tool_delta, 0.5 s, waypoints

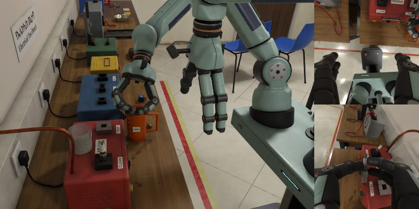R -70 490 754, -14 62 -77, -97 -23 -1, 7, tips 0 -18 158, 15 9 160, -15 16 160. L 109 362 602, 0 100 0, -28 0 96, 152, tips 0 92 177, 15 -91 178, -15 -91 178. Camera 745, 1 52 85, 100 -2 0

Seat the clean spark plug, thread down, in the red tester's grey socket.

R476564487486535521493t500506497i500495497m500495497 L500500500500500500500
